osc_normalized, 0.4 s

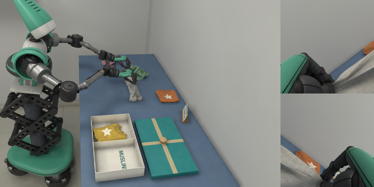R 695 -148 145, 56 -1 -83, 83 5 56, 0, tips 13 37 125, 21 49 125, 8 53 126, -12 47 122, -27 49 110. L 694 74 142, 55 0 -83, -83 3 -55, 0, tips 15 -41 125, 22 -53 127, 2 -48 125, -12 -47 122, -28 -50 110. Base. Camera 384 -1653 990, 20 83 -52, 98 -20 7

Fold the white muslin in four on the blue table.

[-0.202, 0.017, -0.156, -0.002, -0.039, -0.002, 1.00, 0.000, 0.000, 0.000, 0.000, 0.000, 0.000, 0.000, 0.000, 0.000, 0.000, 0.000, 0.000, 0.000, 0.000, 0.000, -0.205, 0.020, -0.153, 0.006, -0.032, -0.001, 1.00, 0.000, 0.000, 0.000, 0.000, 0.000, 0.000, 0.000, 0.000, 0.000, 0.000, 0.000, 0.000, 0.000, 0.000, 0.000, 0.000, 0.000, 0.000]
